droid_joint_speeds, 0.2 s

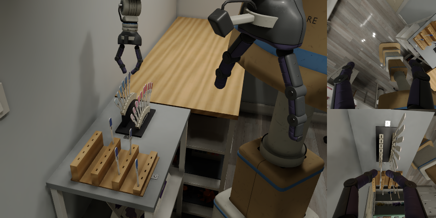R joints 83 97 -115 86 -50 18 -53, 222 -589 220, 18 23 -96, -70 71 4, 18, tips 0 -17 146, 0 17 146. L joints 134 18 -108 96 -83 41 -106, 369 177 536, 0 0 -100, 0 -100 0, 126, tips 0 75 146, 0 -74 147. Torso joints 723. Base. Camera 672 441 770, -43 -72 -54, -87 50 2

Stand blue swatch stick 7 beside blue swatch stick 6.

[0.12, 0.08, 0.33, 0.60, -0.38, -0.39, 0.41, 0.85, 0.000, 0.000, 0.000, 0.000, 0.000, 0.000, 0.00, 0.00, -0.01, -0.01, 0.00, 0.00, -0.01, 0.00, 0.000, 0.000, 0.000, 0.000, 0.000, 0.000, 0.000, 0.000, 0.000, 0.00]
